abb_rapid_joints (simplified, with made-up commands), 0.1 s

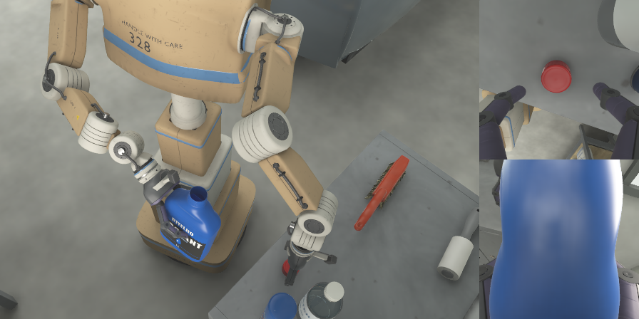R joints 60 -14 -62 64 -39 -25 133, 442 242 211, 29 80 -52, 96 -22 18, 59, tips 0 -43 146, 0 33 146. L joints 99 8 128 80 52 14 5, 389 501 61, 1 0 -100, 100 8 1, 82, tips 0 50 146, 0 -49 147. Torso joints 740. Camera 752 446 1137, -48 -16 -86, -38 92 5
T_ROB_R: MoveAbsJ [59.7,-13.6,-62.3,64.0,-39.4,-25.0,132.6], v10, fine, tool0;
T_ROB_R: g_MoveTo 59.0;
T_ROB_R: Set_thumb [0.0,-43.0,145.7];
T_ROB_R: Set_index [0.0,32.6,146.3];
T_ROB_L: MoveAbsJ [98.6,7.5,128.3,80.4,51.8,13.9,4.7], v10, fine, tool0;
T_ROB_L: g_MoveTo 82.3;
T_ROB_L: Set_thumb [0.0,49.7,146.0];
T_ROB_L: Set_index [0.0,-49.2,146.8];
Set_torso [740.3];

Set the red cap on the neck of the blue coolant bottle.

T_ROB_R: MoveAbsJ [60.0,-13.6,-62.1,64.2,-39.8,-25.3,132.9], v40, fine, tool0;
T_ROB_R: g_MoveTo 43.7;
T_ROB_R: Set_thumb [0.0,-9.9,138.0];
T_ROB_R: Set_index [0.0,-12.3,127.3];
T_ROB_L: MoveAbsJ [95.2,8.5,129.0,77.4,51.8,13.0,6.2], v150, fine, tool0;
T_ROB_L: g_MoveTo 58.6;
T_ROB_L: Set_thumb [0.0,37.1,146.0];
T_ROB_L: Set_index [0.0,-38.4,146.8];
